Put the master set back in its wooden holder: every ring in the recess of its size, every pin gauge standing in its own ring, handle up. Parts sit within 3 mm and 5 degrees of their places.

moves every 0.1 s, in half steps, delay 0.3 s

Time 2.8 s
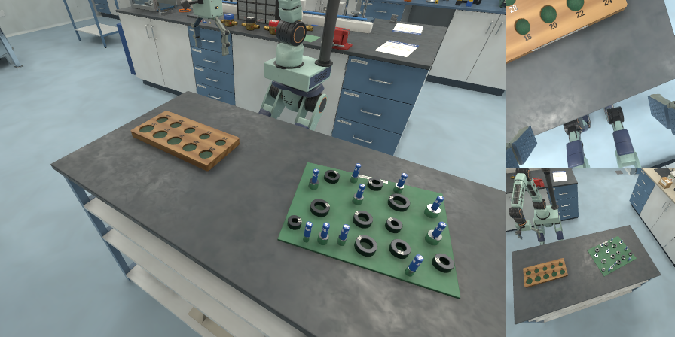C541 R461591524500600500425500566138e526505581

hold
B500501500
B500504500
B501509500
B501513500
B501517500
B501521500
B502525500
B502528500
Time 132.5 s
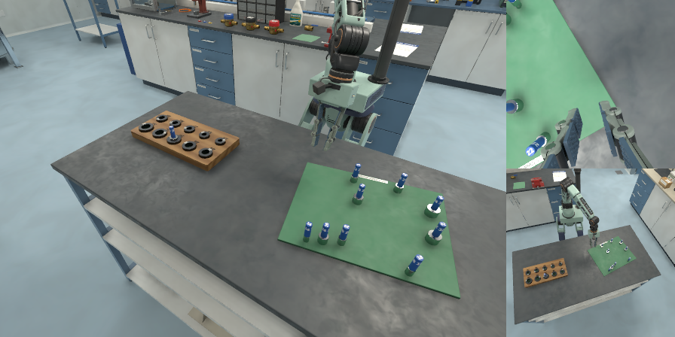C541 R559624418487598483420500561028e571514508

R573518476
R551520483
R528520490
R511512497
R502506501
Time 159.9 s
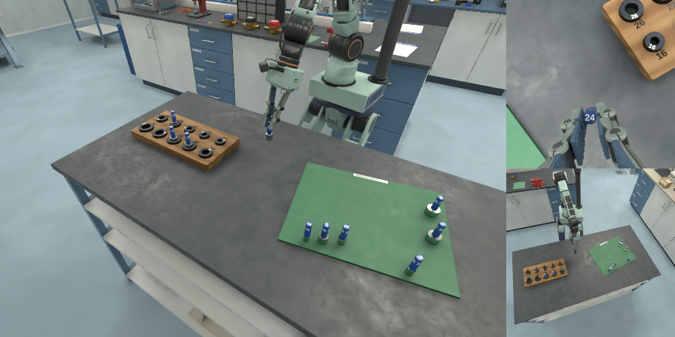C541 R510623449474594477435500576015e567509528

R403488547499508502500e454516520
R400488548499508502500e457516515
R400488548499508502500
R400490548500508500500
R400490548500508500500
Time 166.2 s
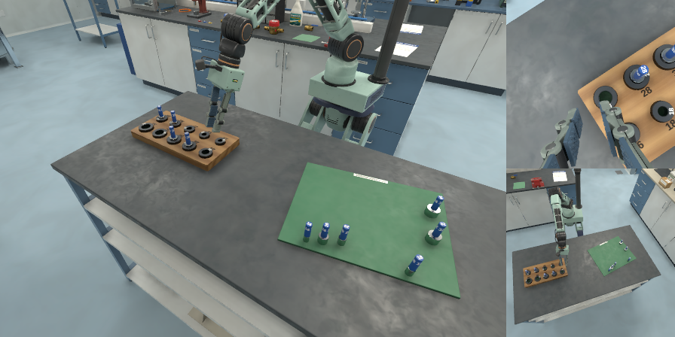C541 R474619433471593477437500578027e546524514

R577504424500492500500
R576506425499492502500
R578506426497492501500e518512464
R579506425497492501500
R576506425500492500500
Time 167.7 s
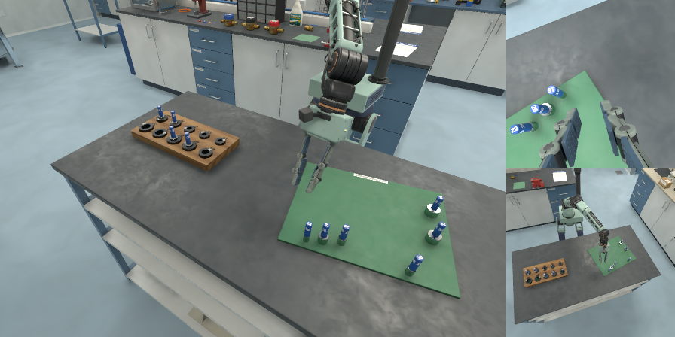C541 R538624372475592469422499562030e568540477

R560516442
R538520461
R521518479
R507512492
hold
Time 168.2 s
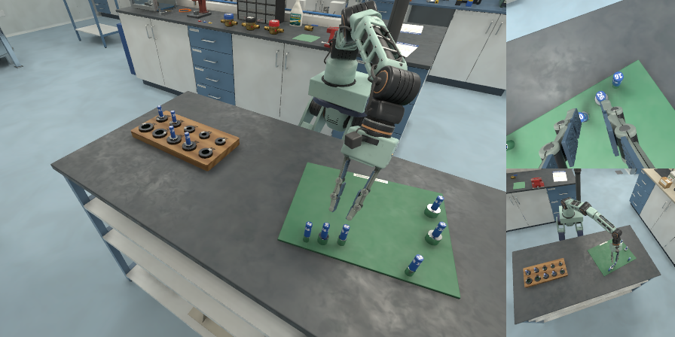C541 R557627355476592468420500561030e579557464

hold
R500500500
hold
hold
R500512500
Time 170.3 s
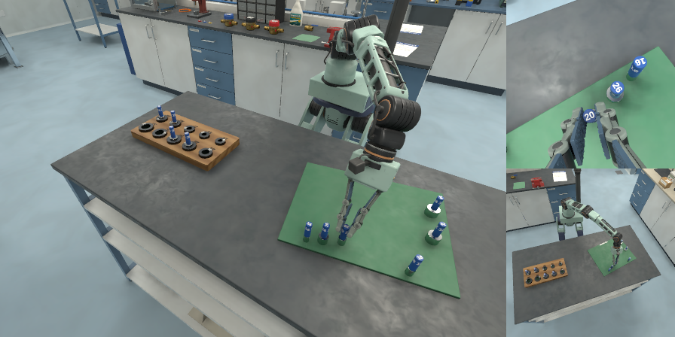C541 R558640353475591467420500561015e579561463

R500484500e493498501
R500466500
R496438503
R493420508
R476422526
R456446546
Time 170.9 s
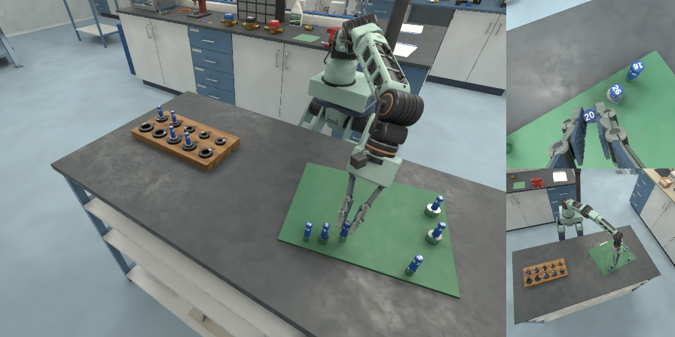C541 R558633353475591467420500561015e578559464

R436472565
R424490579
R421498584
R422500583
R422502583
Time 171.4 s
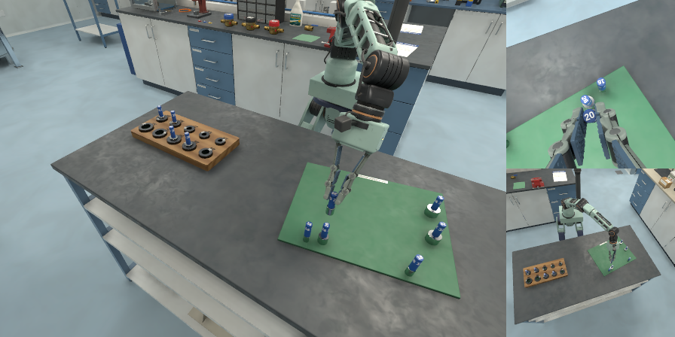C541 R545620367475591467420501560015e570540476

R422502583e461464558
R422500583e462468559
R423500581e467472555
R422500583
R422500583
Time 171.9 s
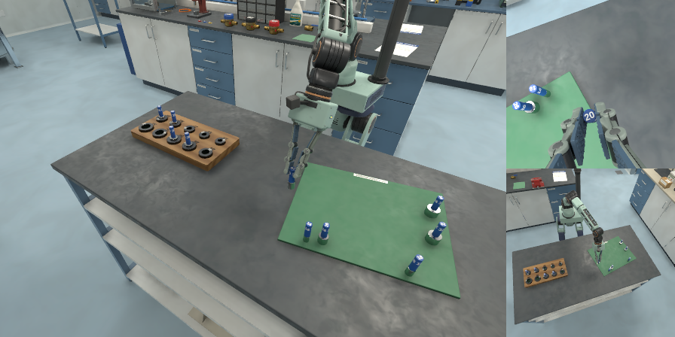C541 R524621389475591467420501560015e560528494

R423500581
R420500582
R423502581503500499500
R422500583
R419502583
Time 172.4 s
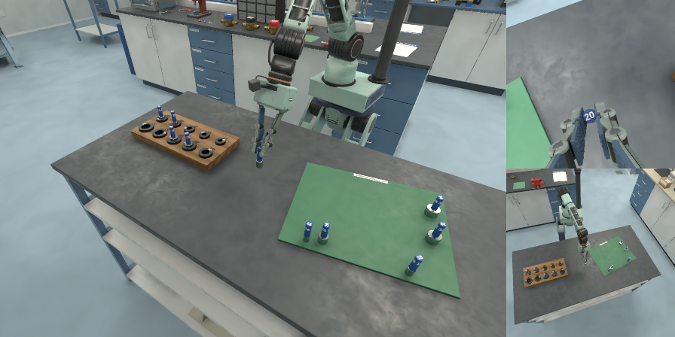C541 R503621411476591467420501560015e552522509

R421500584e468500553
R423502581
R422500583
R423500581
R423500581
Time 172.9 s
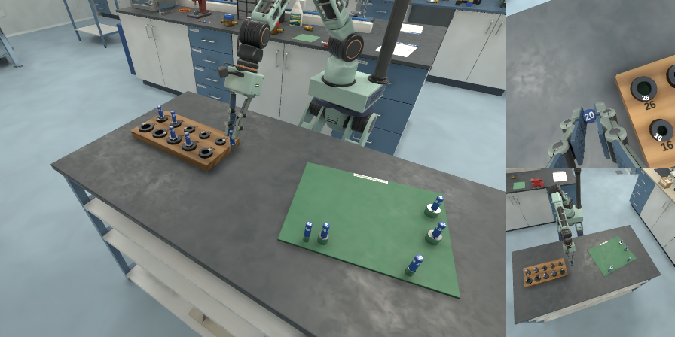C541 R481621434476591468420500560015e545521522

R420502582
R420500582
R423502581
R423504581e466524545
R428506577e467528543
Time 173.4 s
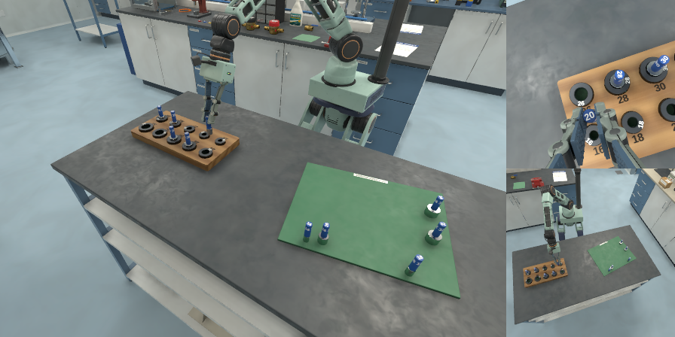C541 R460621456476591467420501560015e537525535

R432510572
R451516551
R470520529
R485514515501502503500
R497508505
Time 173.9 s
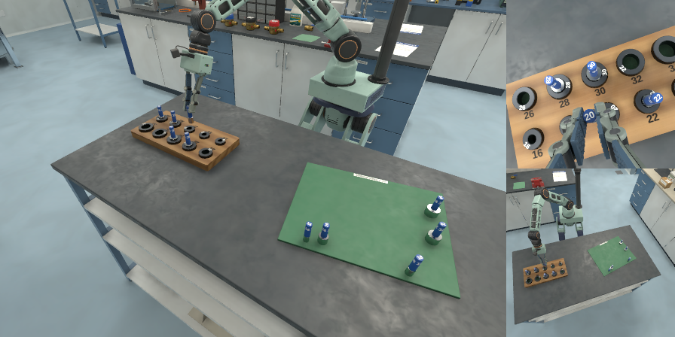C541 R441624475476591467420501560015e528532545

hold
R501500498
hold
hold
R501514498
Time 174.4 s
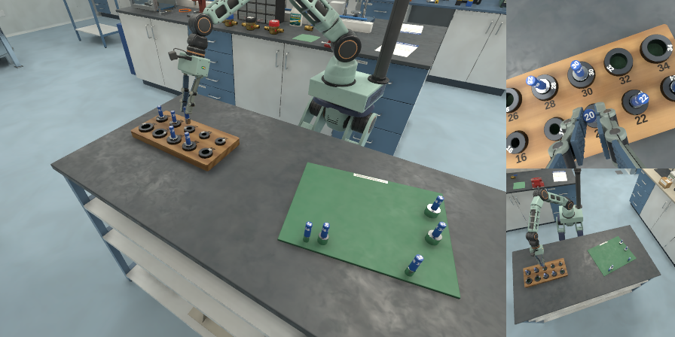C541 R440626477475591468421500561015e527533545

R501526498
R501530498
R500524500
R500526500
R500528500
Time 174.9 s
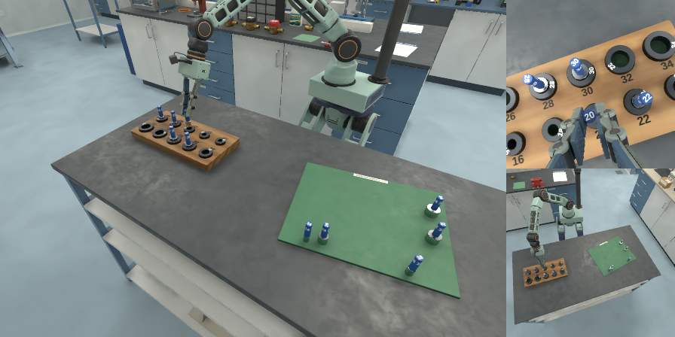C541 R440630477475591468421500561015e526534545

R500522500
R500512500
hold
hold
R500502500500500500512
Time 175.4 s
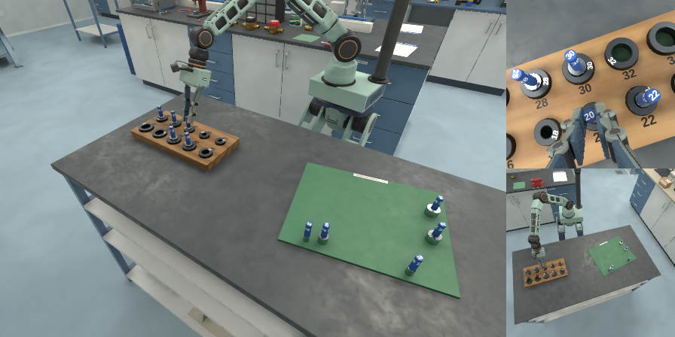C541 R440636477475591468421500561015e524536544

hold
hold
hold
R500492500
R500480500
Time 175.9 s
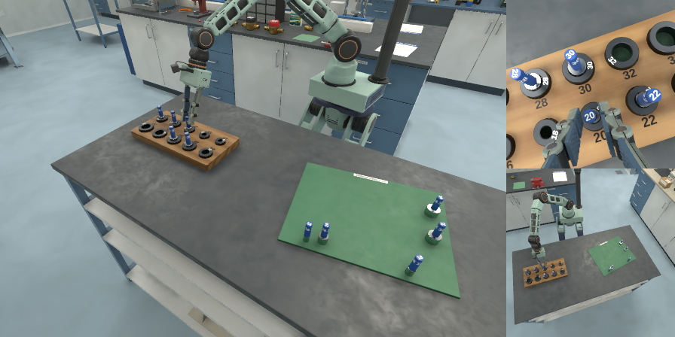C541 R440636477475591468421500561027e524537544

R500456500
R500428500
R508418490
R523428476
R541452452
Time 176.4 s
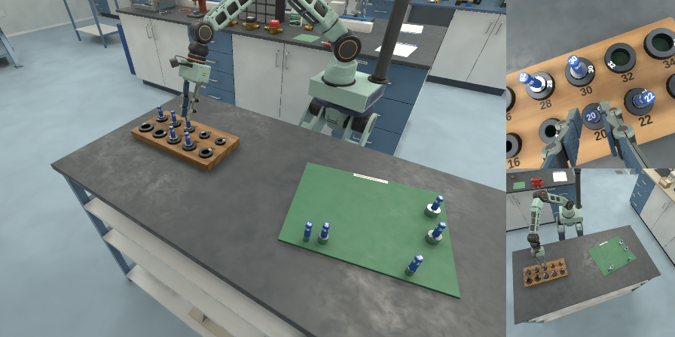C541 R440627477475591468421500561027e527533545

R558480434
R567496421498502499500
R573504417498504499500e527480464
R573506417500504500500
R572508416499504502500
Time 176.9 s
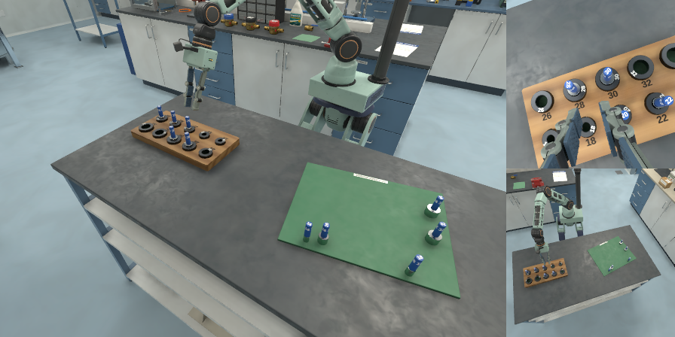C541 R452616463475591467421500561027e535525538

R571506418497504501500
R572506419497504501500
R570506420499504502500
R574508416500504500500
R572508416499506502500
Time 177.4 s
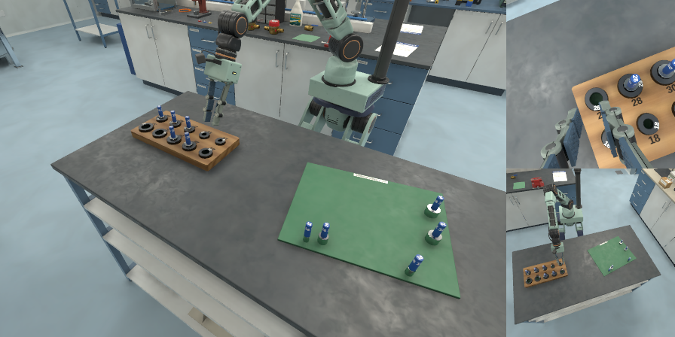C541 R471618441472590467424500565027e543521526

R571506418497506501500
R573506417497506501503
R571506418e525510447
R572506416499504502500e523514446
R571508418497506501500
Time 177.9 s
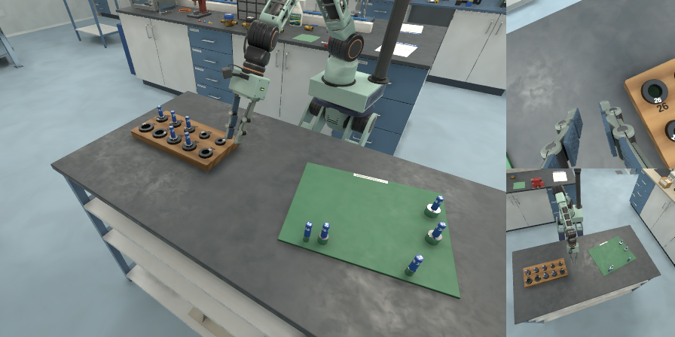C541 R491620418470590468427500569029e552521511

R573508417497506501500
R573506417499504502500
R571506418499504502500
R572506416497506501500
R571508418
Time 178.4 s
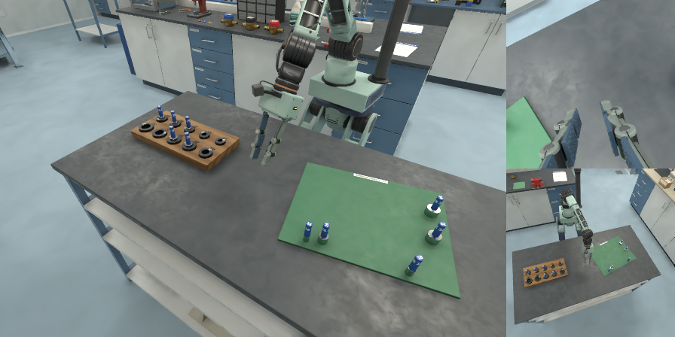C541 R511622395468589469430500572030e559526495

R572508419499504502500
R571508418
R574508416497502501500
R569510422496502503500
R564512426
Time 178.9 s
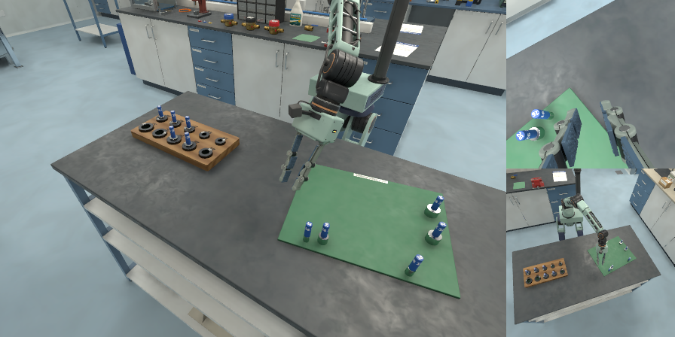C541 R531624373466589470434500575030e569539478

R553518438
R537522459
R519518478
R508512490
R500506496
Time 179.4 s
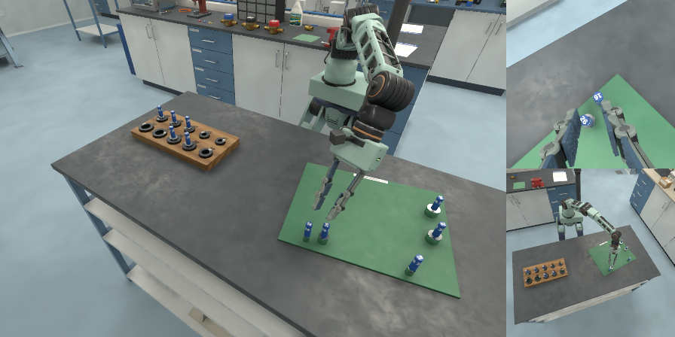C541 R546628356464588470435500576030e579557464

hold
hold
hold
R500512500
R500528500
R500542500
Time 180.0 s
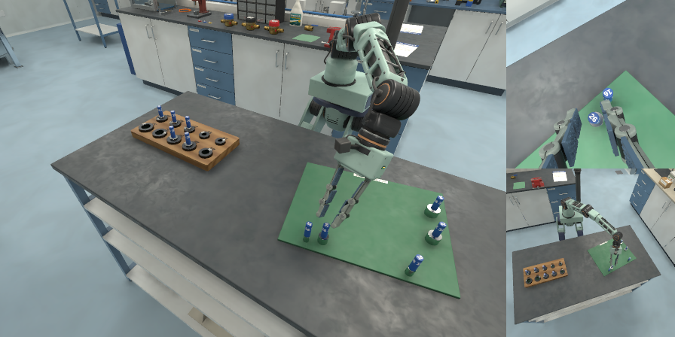C541 R547630354464588469434500576030e579559463

R499548502
R500534500
R500516500
hold
hold
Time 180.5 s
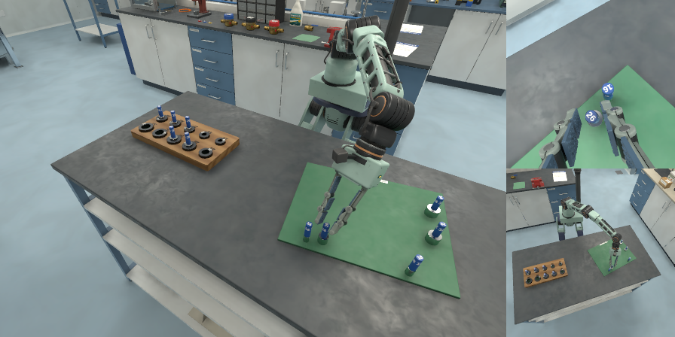C541 R547639354464588469434500576030e579561462

hold
R500500500500500500470
hold
hold
hold
hold
